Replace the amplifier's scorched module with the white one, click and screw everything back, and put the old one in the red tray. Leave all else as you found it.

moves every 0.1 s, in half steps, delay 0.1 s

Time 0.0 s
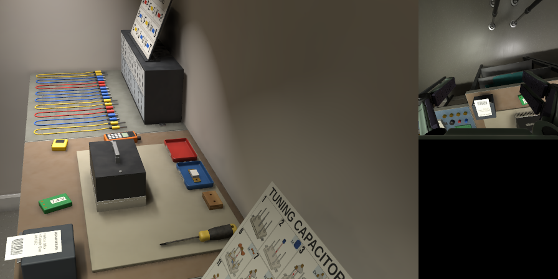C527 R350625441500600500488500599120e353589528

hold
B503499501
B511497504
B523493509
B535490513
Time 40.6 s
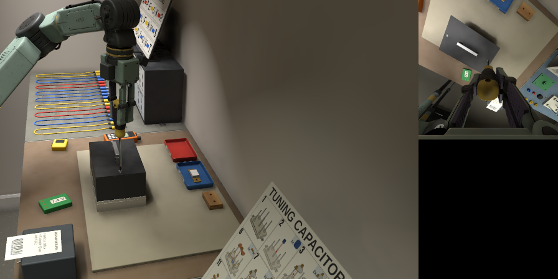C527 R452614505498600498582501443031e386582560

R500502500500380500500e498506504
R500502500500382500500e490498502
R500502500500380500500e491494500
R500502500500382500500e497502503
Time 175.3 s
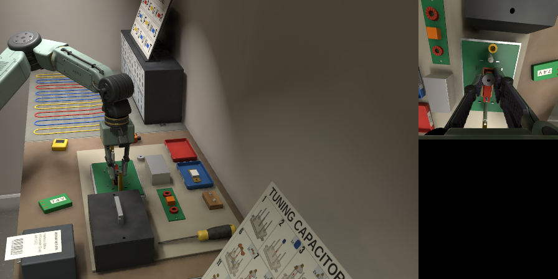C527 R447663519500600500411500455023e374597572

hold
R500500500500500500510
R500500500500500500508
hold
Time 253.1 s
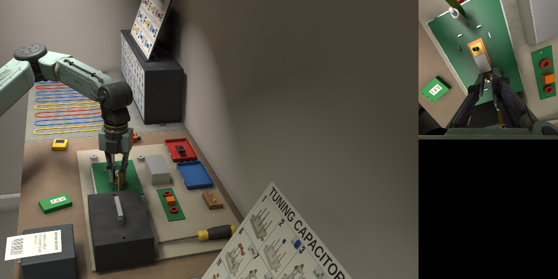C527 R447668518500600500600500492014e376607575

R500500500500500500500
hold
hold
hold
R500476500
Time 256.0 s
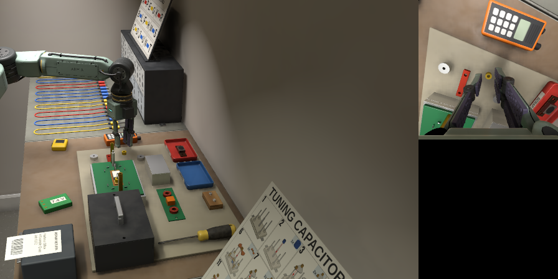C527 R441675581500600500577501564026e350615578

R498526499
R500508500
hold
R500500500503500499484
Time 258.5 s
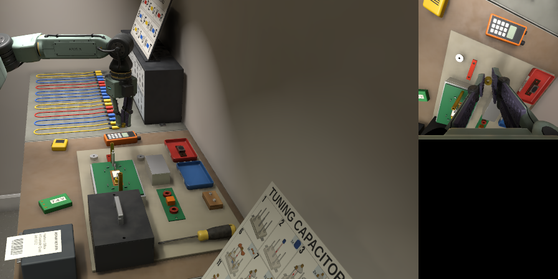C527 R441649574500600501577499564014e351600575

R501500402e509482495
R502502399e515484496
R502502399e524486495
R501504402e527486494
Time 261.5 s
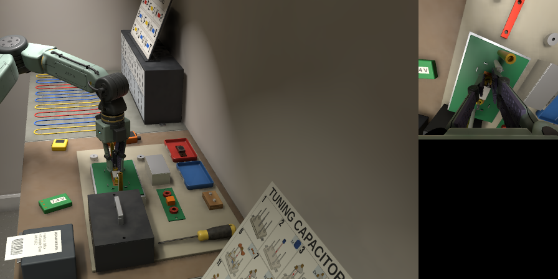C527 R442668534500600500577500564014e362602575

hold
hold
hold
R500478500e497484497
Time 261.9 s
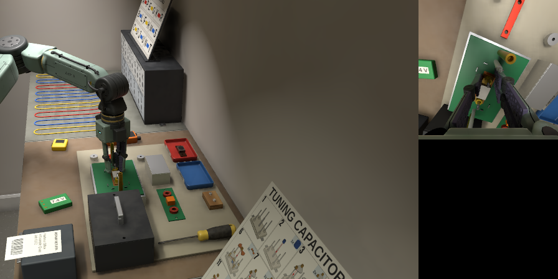C527 R442668534500600500577500564026e362602575

R500436500e493466491
R498412510500502500500e485464489
R493414525500508500500e478474490
R485436550499518502503e466492498
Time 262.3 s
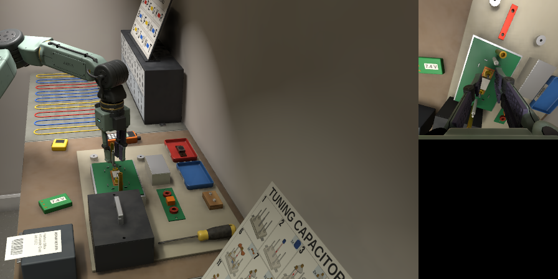C527 R441655535500600500578500563026e359596573

R477470577499528502503e454514506
R473496593500534500500e450532511
R473506597500534500500e452536510
R473524587500530500500e457538508
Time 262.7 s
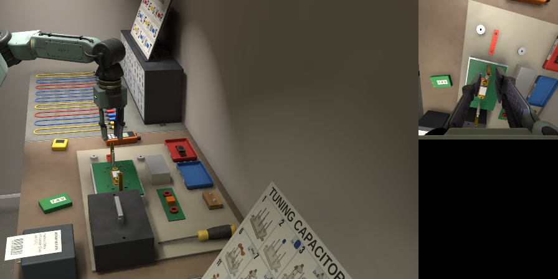C527 R436649552500600500589500545029e348601575

R480554566500524500500e470546509
R490580537502514501500e483548510
R495596515502506501500e492550509
R499574502e493534506
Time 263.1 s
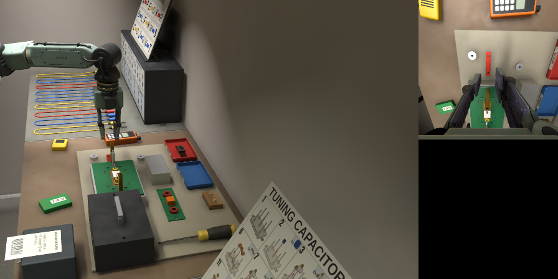C527 R433659564500600499595500531029e344609576

R500536500
R500508500
hold
hold
R500518500
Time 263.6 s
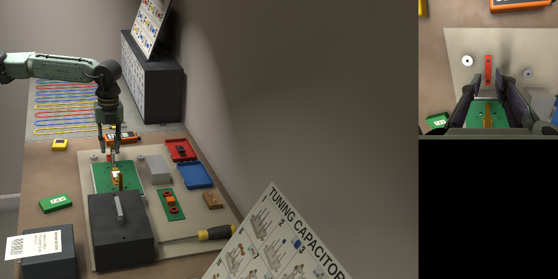C527 R433669564500600500595500531029e343614577

R500538500
R498548499500502500500
R501542498
R498526499
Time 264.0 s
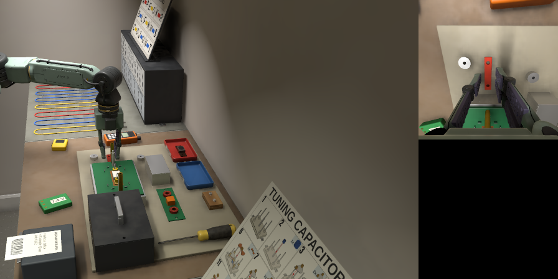C527 R433677564500600500595500530029e343619578

R500508500
hold
R500500500500500500480
hold
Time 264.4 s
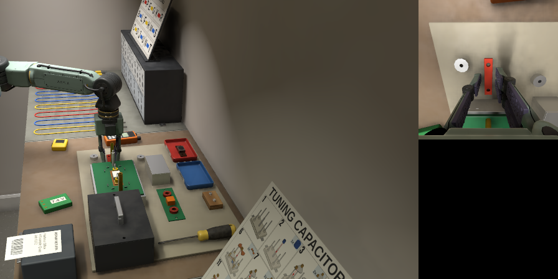C527 R433679564500600500595500530029e343619578

hold
hold
hold
hold
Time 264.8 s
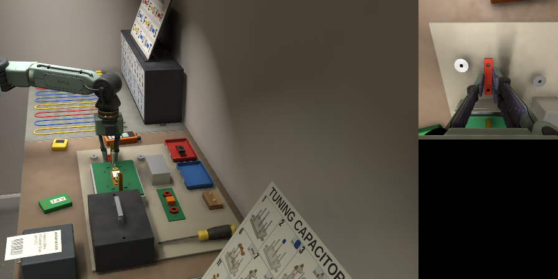C527 R433679564500600500595500530015e343619578

hold
hold
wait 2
R500454500e502470496
R500408500e501450494
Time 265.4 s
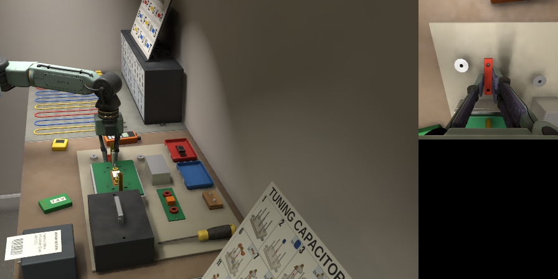C527 R432678564500600500595500530015e343617578

R500392500e501446492
R502398496e508448491
R508412475e517454492
R515430450e529460493
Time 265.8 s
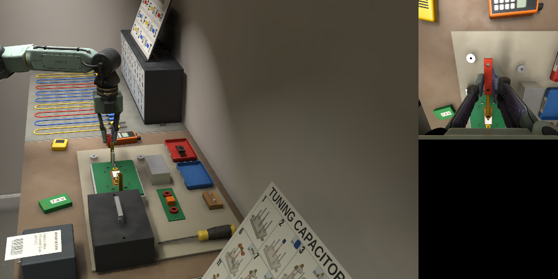C527 R433655563500600500595500530015e345606576

R524462425e544468495
R530488406e552476496
R533500399e559478495
R532502401498498499500e562480492
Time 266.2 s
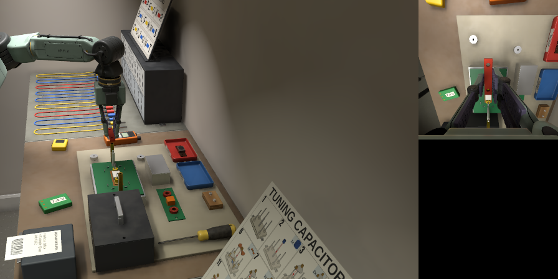C527 R438648546500600501595500530015e356599575

R530516406e562486492
R524532423
R514550452
R505558478
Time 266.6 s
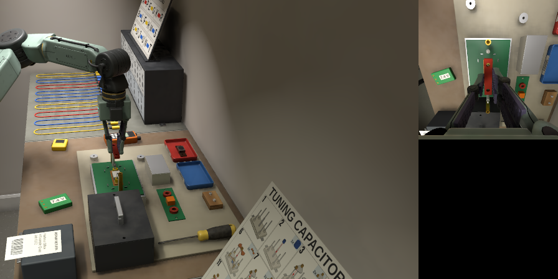C527 R445653527500600500595500531015e368598574

R502538494
R500514500
hold
hold
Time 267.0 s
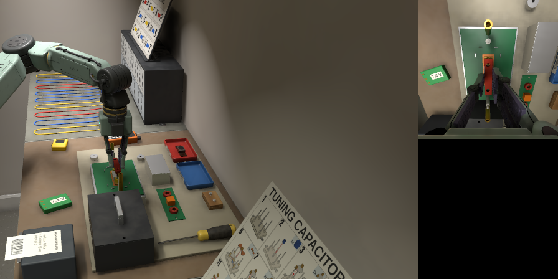C527 R445660526500600500595500531015e368601574

hold
R500502500
R500508500502502501500
R500514500
R500516500500500500500e500500500
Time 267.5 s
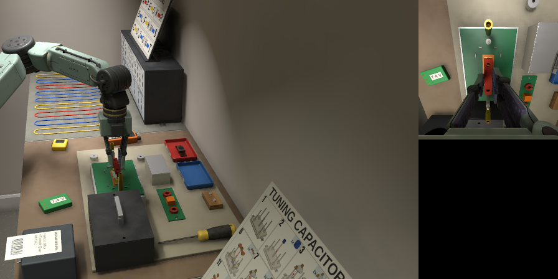C527 R445661526500600500595500530015e369602575

R500512500
R500510500
R500510500
hold
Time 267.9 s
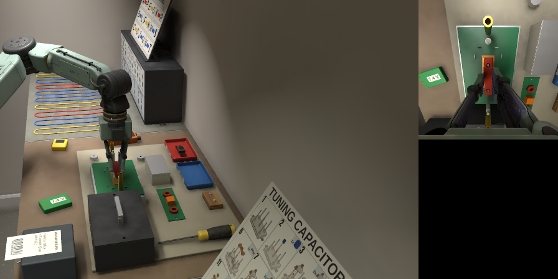C527 R445664526500600500595500530015e369602575

hold
R500500500
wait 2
R500504500
R500510500
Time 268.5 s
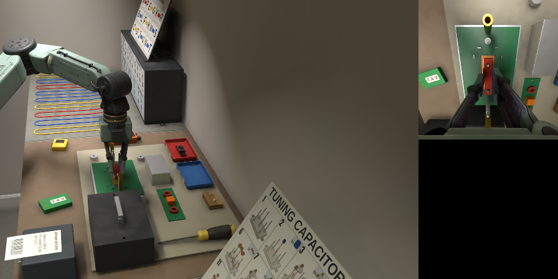C527 R445664526500600500595500530015e369603575

hold
hold
hold
R500500500500500500513
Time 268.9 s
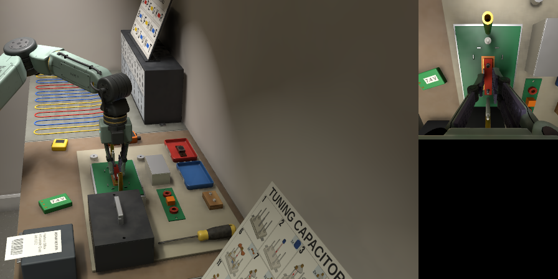C527 R445666526500600500595500530015e369603575

hold
hold
hold
hold
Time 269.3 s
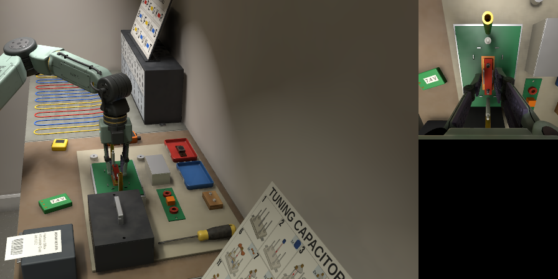C527 R445666526500600500595500530028e369603575

hold
R500476500
R500436500e495470491
R504416515500500500503e491464490
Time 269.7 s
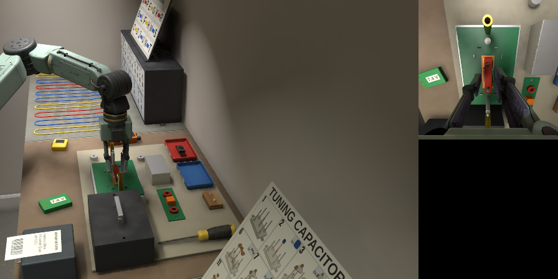C527 R445659526500600500595500530028e368600574

R510430542e487478494
R518456569e487492499
R523482588e488506503
R526496596e493514506
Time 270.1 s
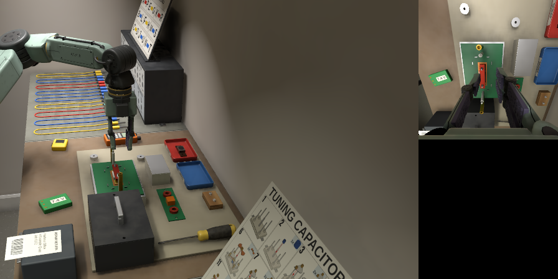C527 R448648539500600500595500530031e365598574

R527500599e498516506
R527502599e503514503
R527504599e507512503
R525522589e511518505
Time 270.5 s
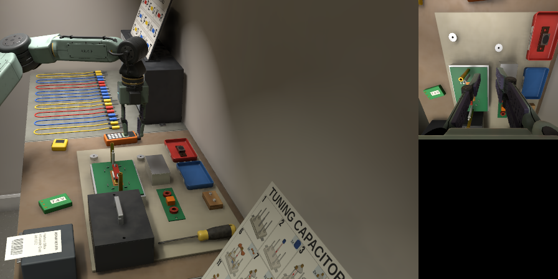C527 R454649561500600499595501530031e366601575

R520554565e508530508
R512582542e502542510
R505594518e500548511
R501578503e494536508
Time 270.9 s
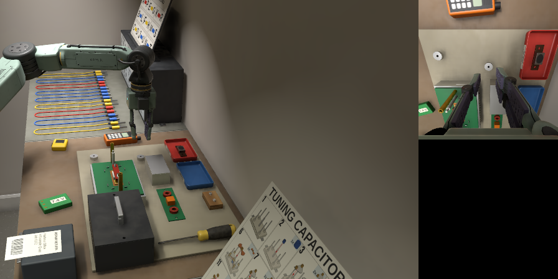C527 R457664571499600499595501530031e367610577

R499536497e498516504
R499508497
hold
hold
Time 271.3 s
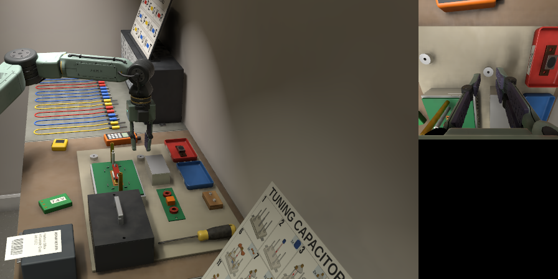C527 R457669571500600500595500530031e367612577

R499518502500498500500
R499538502
R500548500
R500544500e501520503
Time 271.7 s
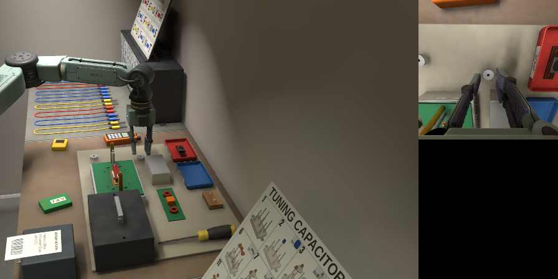C527 R457674571500600500595500531031e366614578

R500526500e502508501
hold
hold
R500498500500500500484
hold
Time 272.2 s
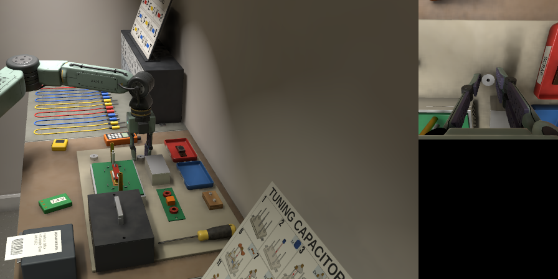C527 R457679571500600500595500531031e367617578

R500500500
hold
hold
hold
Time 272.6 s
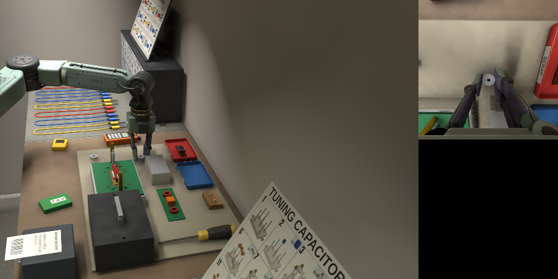C527 R457679571500600500595500531023e367617578

hold
R500500500500500500490
hold
hold
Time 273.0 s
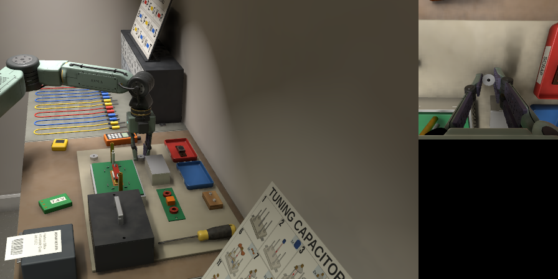C527 R457679571500600500595500531023e367617578

hold
hold
R500454500
R500410500e503454493
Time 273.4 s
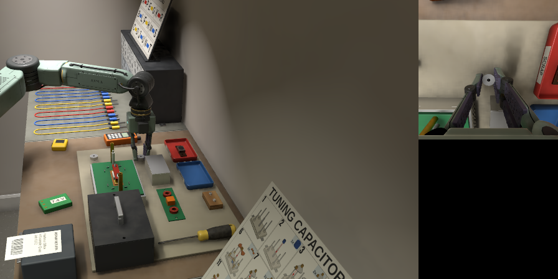C527 R457676571500600500595500531023e366616578

R500390500e502444490
R501392498500496500500e503446488
R496412489500474500500e501450487
R492432479500446500500e497454488
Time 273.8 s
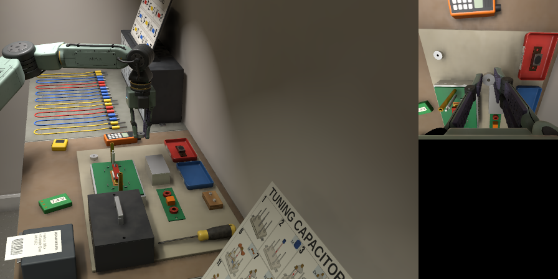C527 R456653570500600500592500538023e367604575

R488460467500420500500e492458488
R486488461499404502500e491466490
R486500461497398501500e487468490
R484502461498396499500e488490497
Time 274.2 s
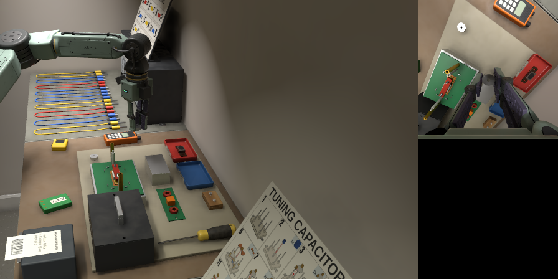C527 R454648562500600500548500588023e364596573

R485500459500396500500e489498500
R485500459500394500500e494508504
R487500460500396500500e496498500
R484500461500396500500e497506503
